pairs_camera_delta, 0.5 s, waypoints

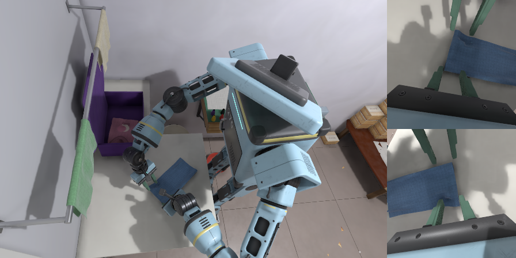R -204 268 1114, 24 73 64, -65 61 -45, 37. L -120 338 1081, -43 21 88, 64 -62 46, 39. Base. Camera 1139, 13 -55 -82

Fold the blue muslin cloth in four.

R: position x=+1 y=+24 z=+25 rotation rx=-0.4 ry=+0.2 rz=-0.1 | L: position x=-8 y=+17 z=+29 rotation rx=+0.5 ry=-0.1 rz=+0.2 | base forward=+0 left=+0 turn_left=+0.0
